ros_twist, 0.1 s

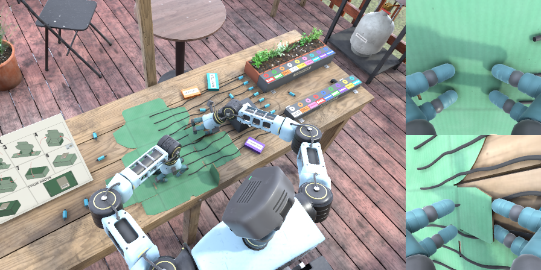R 623 -149 23, 35 50 -80, -3 -84 -54, 39, tips 19 -27 112, 19 27 112, -19 28 112, -19 -28 112. L 481 45 -1, 0 0 -100, 1 -100 0, 39, tips 19 27 112, 19 -28 112, -19 -27 112, -19 27 112. Base. Camera -77 274 1171, 48 -31 -82, -46 -88 7

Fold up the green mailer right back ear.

right_twist: {linear: {x: 0.029, y: 0.026, z: 0.010}, angular: {x: 0.06, y: -0.06, z: -0.42}}
right_gripper: {position: 0.039}
right_thumb: {thumb_x: 0.000, thumb_y: 0.000, thumb_z: 0.000}
right_index: {index_x: 0.000, index_y: 0.000, index_z: 0.000}
right_middle: {middle_x: 0.000, middle_y: 0.000, middle_z: 0.000}
right_ring: {ring_x: 0.000, ring_y: 0.000, ring_z: 0.000}
left_twist: {linear: {x: 0.000, y: 0.000, z: 0.000}, angular: {x: 0.00, y: 0.00, z: 0.00}}
left_gripper: {position: 0.043}
left_thumb: {thumb_x: 0.000, thumb_y: 0.000, thumb_z: 0.000}
left_index: {index_x: 0.000, index_y: 0.000, index_z: 0.000}
left_middle: {middle_x: 0.000, middle_y: 0.000, middle_z: 0.000}
left_ring: {ring_x: 0.000, ring_y: 0.000, ring_z: 0.000}
cmd_vel: {linear: {x: 0.000, y: 0.000}, angular: {z: 0.00}}
